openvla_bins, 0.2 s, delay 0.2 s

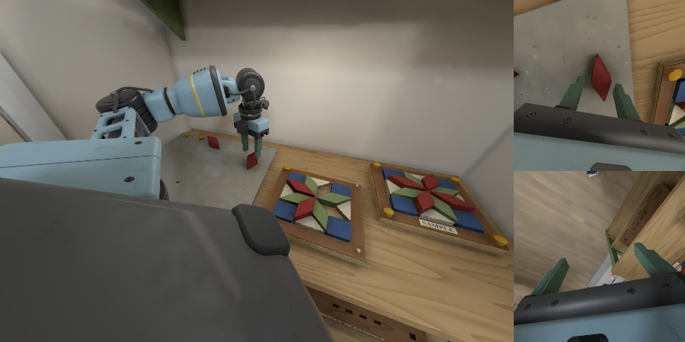R 293 179 1, 0 78 63, -37 -58 72, 110. L -18 -69 599, 1 78 63, 70 44 -56, 49. Base. Head 68 39. Camera 1202, 0 -78 -63

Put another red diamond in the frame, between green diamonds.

128 128 128 128 128 128 255 129 133 131 128 128 128 113 128 128 128 128 128
